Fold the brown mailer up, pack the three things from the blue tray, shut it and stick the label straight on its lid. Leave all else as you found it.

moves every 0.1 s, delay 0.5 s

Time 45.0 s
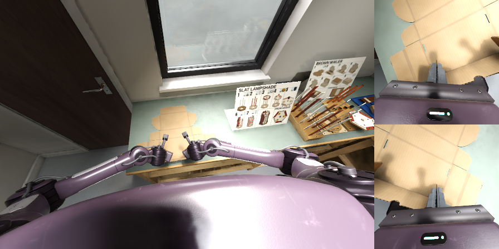C558 R505680318494591542576477561002e592605274 L466680312494591541590523462002e395602249 E492558

R499503492500487494500 L503502493499512505500
R502498503499508503538 L497497502500493496538
R505493515498529513500 L491492512502471487500
R510491522498542519500 L485490517503458481500
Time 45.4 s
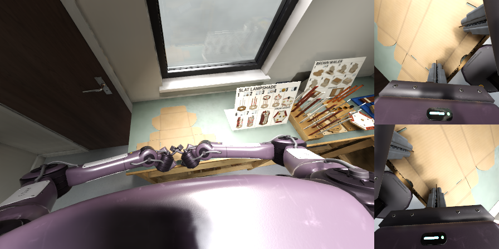C558 R500683310494591542528461588002e586602284 L473683306494591541550538422002e398599260 E492558

R515490522497546521500e516508474 L480490517503454479500e490508471
R519492519497545521500 L477492513503455480500
R521494516498544520500 L476493509503457481500
R520492509498538517500 L478492503503463483500
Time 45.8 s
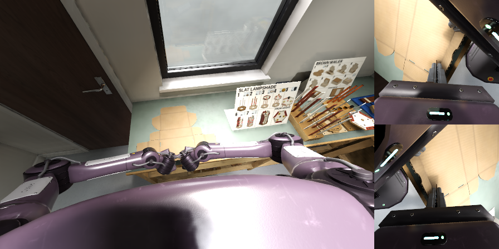C558 R499683309494591541521461590002e584602286 L473683306495591541545539419002e399598263 E492558

R518487502499529513500 L482488497503471487500
R514484496499520509500 L488485493502480491500
R508482493500512505500 L494482491501488495500
R506488502498506502460e495509487 L500487501498494496460e512512491
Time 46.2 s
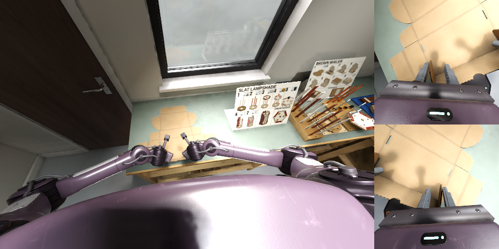C558 R506680318494591541582481554037e591605275 L464680313494591540594519471040e395602250 E492558

R510498520494502500500e475521484 L504496519493499495500e535528502
R513507532490500498500e459528486 L506504531488501493500e551534514
R516511538488500498500e448525499 L507507536486501492500e556526532
R519511543486500498500e443518517 L509507541484501491500e552512552
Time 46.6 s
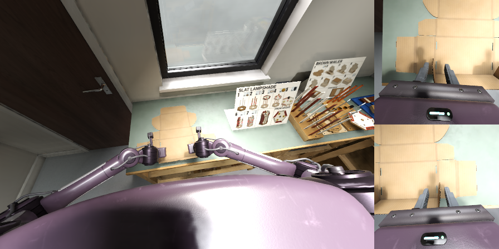C558 R513674319494591541599499516040e597607263 L457674312495591541599501510040e392603238 E492558

R520511544485500497500 L511508542484502489500
R518511543484500497500e447497544 L510514540487502488500
R517513540485500498500e459489545 L506521536490502487500
R514522531489499499500e485484539 L502527530495501487500
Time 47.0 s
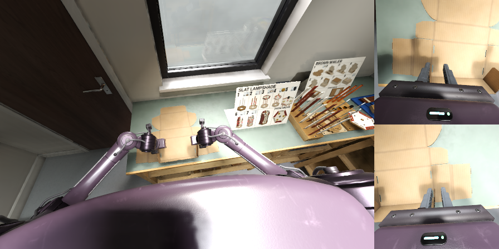C558 R519674331496596529599500513007e582617258 L459674323504596527599492513019e410615242 E492558

R516528527495500498500 L500531526499501488500
R516520517 L498522515501500493500
R509506507501500499500 L498508505
L498501499501500500500
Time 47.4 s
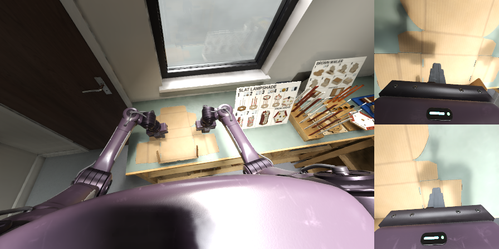C558 R526680348498600508599501513000e564618268 L463679338520598507597479513000e422613260 E492558

R501498499
hold
hold
hold
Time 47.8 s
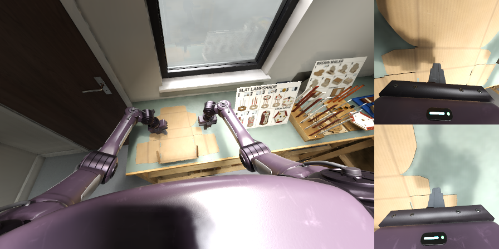C558 R532689357500600500599500514000e562612281 L464689348534594504593466513000e426606272 E492558

hold
hold
R500499499
hold
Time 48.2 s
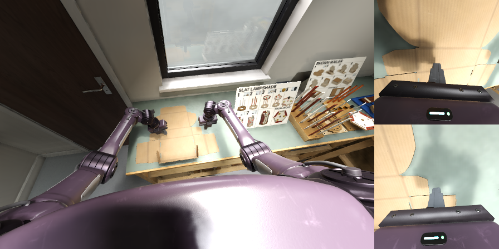C558 R532689358500600500599500514000e562611283 L464689348534594504593466513000e426606273 E492558

hold
R499510499 L499505499
R498520498 L499511499501500500500
R498517497 L500513498
R496508498 L500512498
R491503497 L500507498
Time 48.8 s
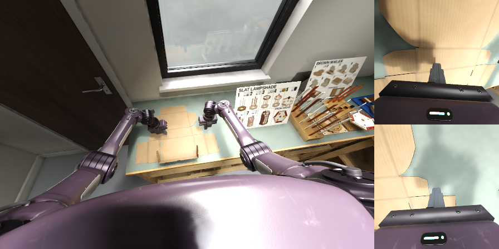C558 R532689358500600500599500514000e562611283 L464689348534594504593466513000e426606272 E492558

R488500497
R491498497
R496496499
R496493499499500503500
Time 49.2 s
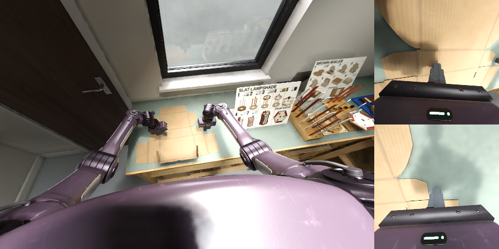C558 R531696358500600500599500514000e562611283 L463694348534594505593466513000e427606273 E492558

R496490499499500505500
R494488498499500510500
R492486498498500515500
R488484498498500517500
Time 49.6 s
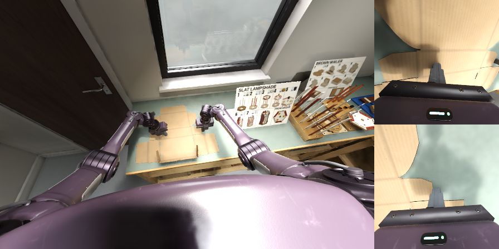C558 R528696358500600500599499514000e560611284 L463695349534594505593465512000e427606274 E492558

R484482497498500518500
R476482496498500515500
R470483495498500510500
R465489494
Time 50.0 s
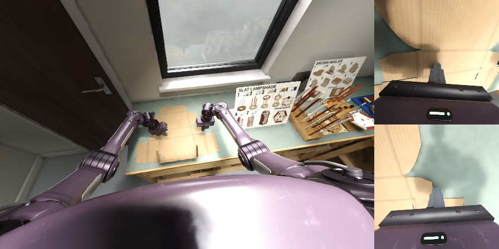C558 R527693357493600499599507513000e560611283 L463695349534594505593466513000e427606274 E492558

R464497493499499503500
R465505493499500505500
R470507495500500506500
R474513495500500506500
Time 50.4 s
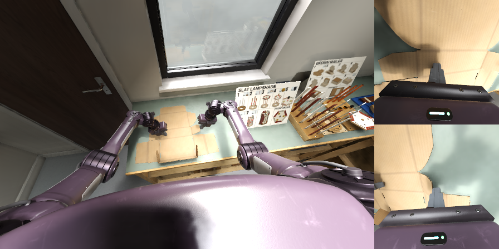C558 R522685357470595496595530513000e558611284 L462695349533594505593466513000e427606274 E492558

R478518496
R485522497500500497500
R489522497501500492500
R491506498502500490500
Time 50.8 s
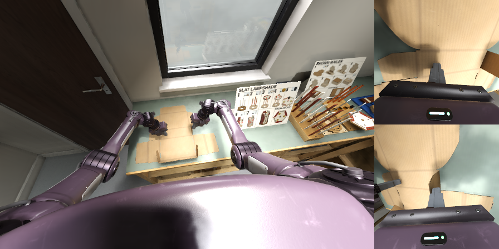C558 R508683355464593495592537512000e553611284 L464695349534594505593466513000e428606274 E492558

R488490498502500490500
R480490496502500489500
R474497495502500489500 L500500497
R481509497501500493500 L495485497500500501500
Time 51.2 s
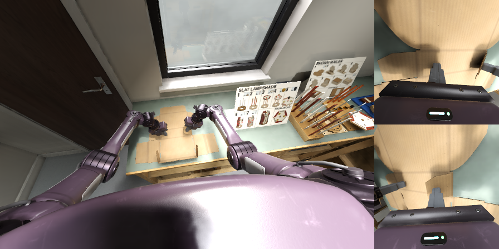C558 R498691354461592494591539512000e549611284 L463695349534594505593466513000e428606274 E492558

R493517498 L487471495499500504500
R500512498 L471473494499500510500
L456486491498500515500
L449493491497500517500
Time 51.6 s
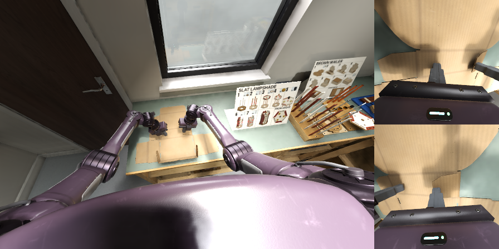C558 R491691352478598497597522513000e543610284 L463695349534594505593466513000e427606274 E492558

L448496493497500517500
L454506493498500513500
L462515493499500508500
R502502498500500500500 L478512495499500504500
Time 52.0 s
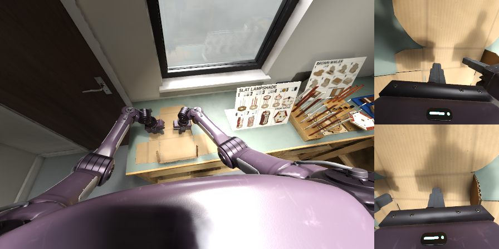C558 R487695352482598497597518514000e541609285 L457686347527596504595473513000e423607270 E492558

hold
L501499500
hold
hold
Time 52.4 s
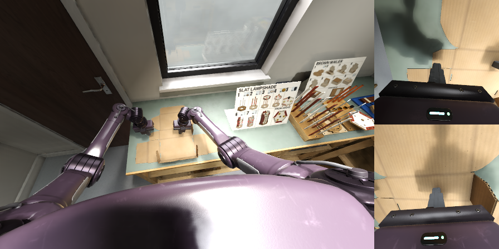C558 R487695352482598498597518514000e541608286 L435686344504600501599496514000e416604270 E492558

hold
L501510500
L501520501
L502517500
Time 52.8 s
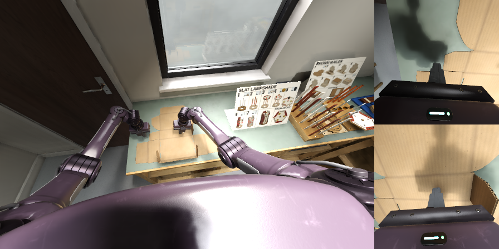C558 R487695352483598498598517514000e542608286 L429690344501600500599499514000e415604269 E492558

L505508500
L510503500
L513501501
L511499500
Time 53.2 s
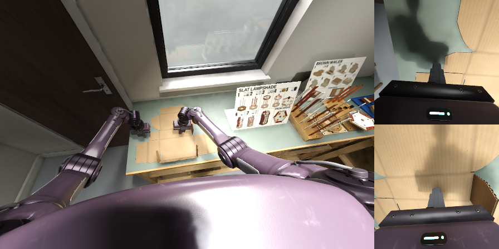C558 R487695352483598498598517514000e541608286 L429693344501600500599500514000e415604270 E492558

L506497499
L505493499501500498500
L505490499501500495500
L507488500501500490500
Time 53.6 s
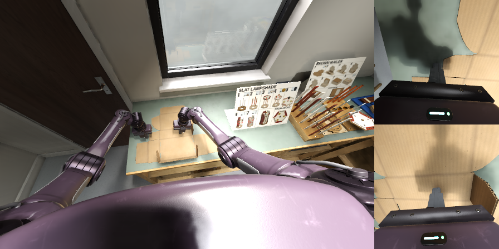C558 R487695353483598498598517514000e542608286 L431696345500600500599500514000e417604271 E492558

L509485500502500486500
L513483501503501483500
L517482502503501482500
R500502497 L524482502502500485500
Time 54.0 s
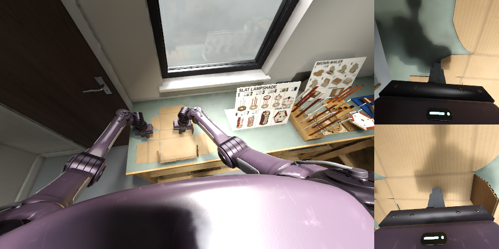C558 R488695352483599498598517514000e542608286 L432695344502600501599498514000e418604271 E492558

L530483503501500490500
L535489503501500494500
L536497503501500497500
L532501503501500496500
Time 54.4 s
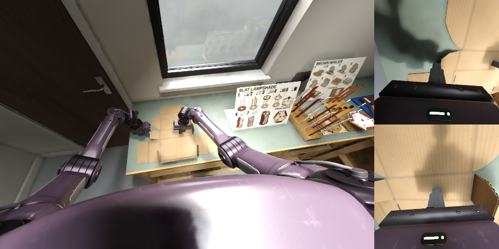C558 R488695353483599498598517513000e542608286 L435689345522597503597478513000e415604269 E492558

L530506503501501494500
L526513503501500495500
L523518503501500497500
L517523501500500503500
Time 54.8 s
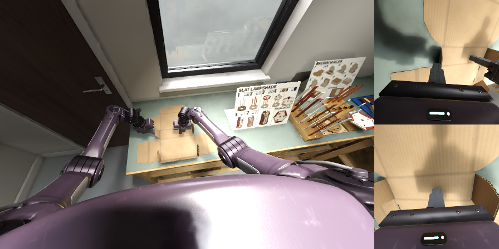C558 R487695352483598498598517514000e541608286 L448683347534594505593465513000e418606269 E492558

L511523500499500508500
L505514499499500506500
L500502499499500503500
L496488499497500507500
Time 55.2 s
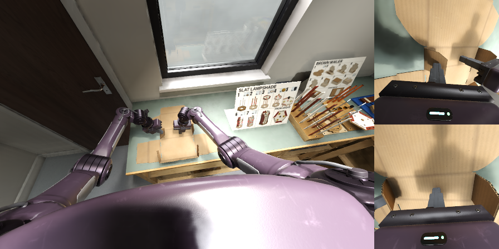C558 R487695352483599498598517513000e541608286 L459687348541591506590459513000e422606271 E492558

R501498498499500499540 L491472499495500513540
R503478499498500497540 L486462501493501516540
R508457501497500494540 L483463502492501516540
R517457504497499492540 L481473505490501512540
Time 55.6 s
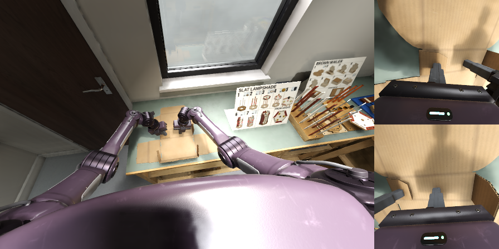C558 R487695353483598498598517513000e541608286 L463694349534594505593466513000e427606274 E492558

R523467506497499492540 L481484508488501508533e520458539
R528475509495500492533 L483489507488501506500e521456535
R537486516490500493500 L492494501
R541496517488499494500 L498497498498500501500
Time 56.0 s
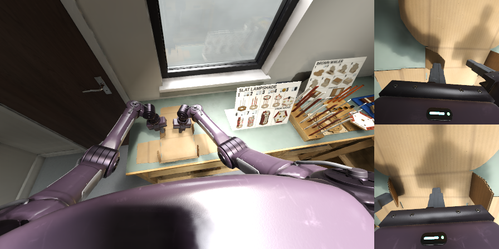C558 R488689352486599496598514513000e541609285 L458682349515599497598485514004e429603276 E492558

R526498509492500496500
R509498501
R501498497
hold
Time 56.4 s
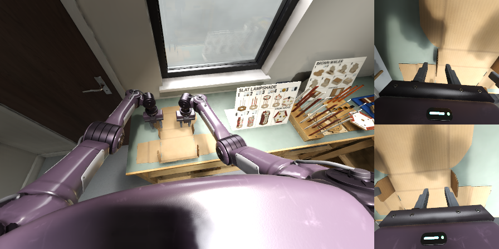C558 R498676356498599489599503513045e539607287 L451676353504598481599499514045e435588290 E492558

hold
hold
R501498498 L501498496
R501498497
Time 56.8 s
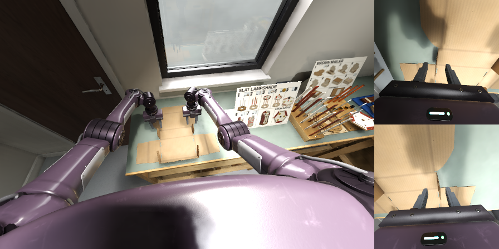C558 R508676360503598479599500513044e540598296 L450676352503598480599499514045e436586291 E492558

Re500494505
hold
L500498497
hold
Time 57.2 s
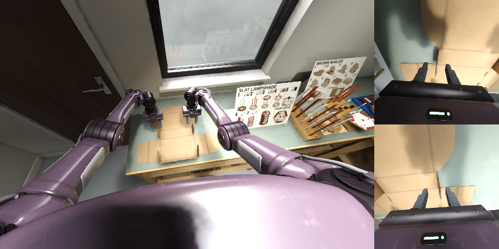C558 R508676360503598479599500513044e540598297 L451676352503598480599499514045e436586291 E492558

R502505496 L501504496
R503514494500499500500 L503513495
R504520493 L504519493e506508496
R504521494500499500460 L504520493500500501460e505511494
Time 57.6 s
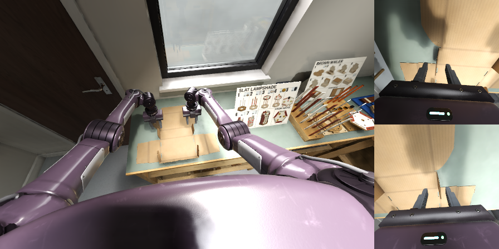C558 R508676360503598480599500513044e541598297 L451676352503598480599499514045e436587291 E492558

R503515495500499500460 L502515494500500501460e505508496
R501505497500500500460 L501505496501500500460e502502499
L500499497501500500460e501498501
R500498497501500501466 Le502497502
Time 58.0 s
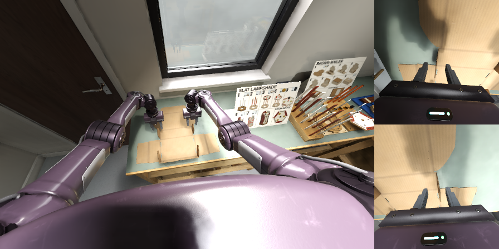C558 R508681359503598479599500514044e541598297 L451681351503598480599500514045e436587291 E492558

hold
R501498497500500500500
R501498498
hold
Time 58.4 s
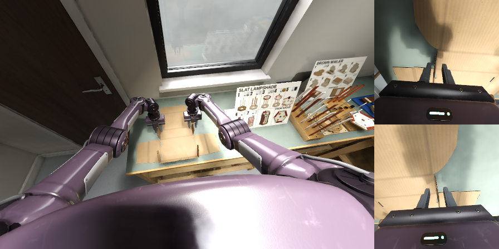C558 R509686358503598479599500514026e541597297 L452686350503598480599500514019e437591288 E492558

hold
hold
R502497497504500500500e505504497 L498497498505499501500
R502496494510500501500e514519484 L499495496510499502500e483521481
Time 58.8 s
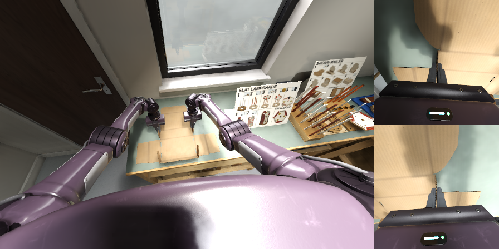C558 R509686358503598479599500515003e541598297 L452686350503598480599500514002e437591288 E492558

R503495491513500502500 L500494491513500502500e478528472
R503494489515500502500 L500494489515500503500e475530465
R503494489517500501500 L500495488517500504500
R503495489519500501500 L500495489519500504500
R503495490521500502500 L500496488521500504500
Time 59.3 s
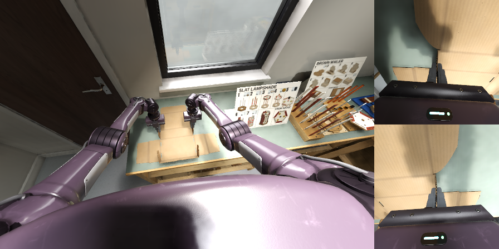C558 R509686358502598482599500514002e542599296 L452686350503598483599500514002e436593286 E492558

R503496489523500503500 L500496488522500504500
R502496487524500503500 L500497487523500504500
R501497486524500503500 L501498486523500504500
R501499486522500503500 L502499486522500504500
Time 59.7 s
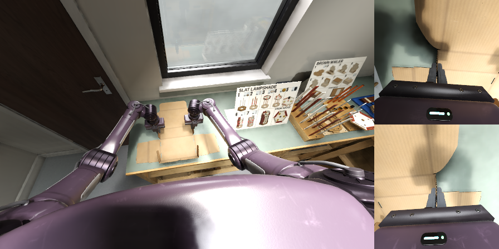C558 R509683355499600504599501514002e553612282 L452683347500600505599499514002e425607271 E492558

R501500487521500503500 L502500488521500503500
R501500488521500503500 L501501489521500503500
R501501488521499503500 L501502489521501503500
R502501490517499503500 L500502489517501502500
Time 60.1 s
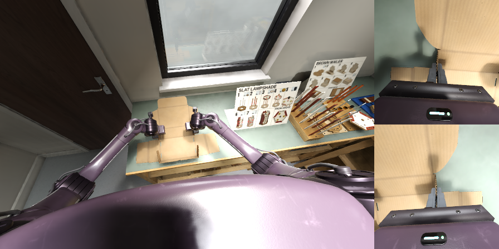C558 R510681351494591540599500514002e581612271 L453681343495591541599499514002e403608251 E492558

L499501494509500501500
R500500499502500500500 Le502499504
R500500500
hold
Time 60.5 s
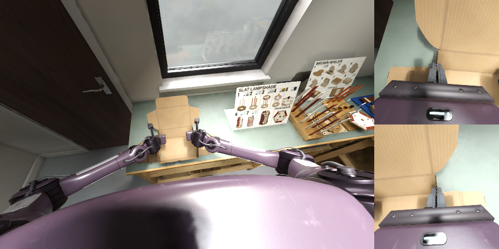C558 R510681346492577564599500513002e590606275 L453681339491576564599500514002e395602251 E492558

hold
R501503495498500499506 L500504495497500500506
R502506491495500499500 L501507490494500500500
R502510487493500499500 L502510486492500499500
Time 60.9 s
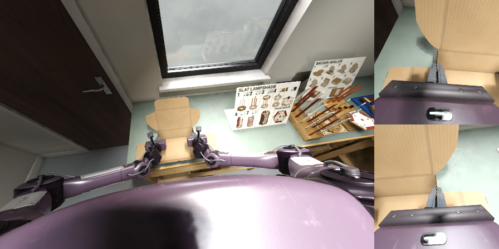C558 R510682344489566574599501514002e590605277 L453682336490565575599499514002e395601253 E492558

R503513485490500498500 L502514485490500499500
R503515486487500498500 L502515487488500499500
R502515488486500498500 L502516488485500498500
R502516490484500497500e498507491 L501516490483500497500
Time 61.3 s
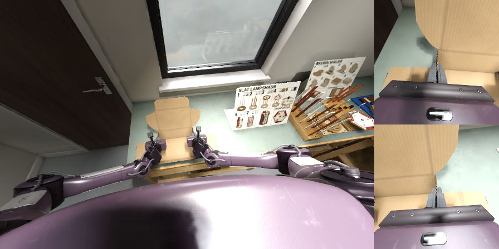C558 R510682344489566574599500514002e590605276 L453682336490566574599499513002e395601253 E492558

R502516491483500497500e494509490 L501516491483500497500
R502514494486500498500 L500514494486500498500
R501512497490500498500 L500511497490500499500
R501509499493500499500
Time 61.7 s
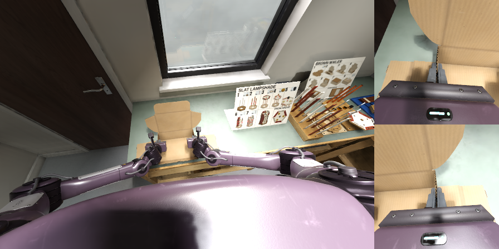C558 R511685340490574566599500514003e591606275 L454685332491574567599500514003e394602251 E492558

hold
hold
hold
R501503500499500500490 L499503501499500500540
